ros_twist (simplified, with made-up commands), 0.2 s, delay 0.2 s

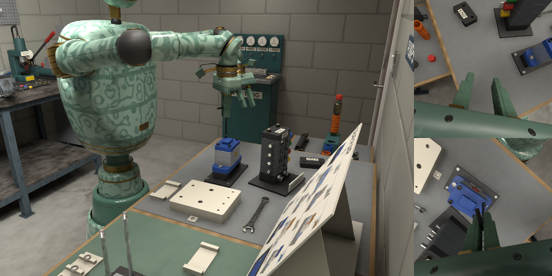R 515 -48 201, -1 0 -100, -75 66 1, 5. L 516 173 176, 48 -32 -82, -54 -84 0, 30. Base. Camera 908 -1000 506, -41 84 -35, 90 43 0

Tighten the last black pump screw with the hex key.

right_twist: {linear: {x: 0.006, y: -0.002, z: 0.003}, angular: {x: 0.01, y: 0.01, z: 2.16}}
right_gripper: {position: 0.000}
left_twist: {linear: {x: 0.000, y: 0.000, z: 0.000}, angular: {x: 0.00, y: 0.00, z: 0.00}}
left_gripper: {position: 0.030}
cmd_vel: {linear: {x: 0.000, y: 0.000}, angular: {z: 0.00}}
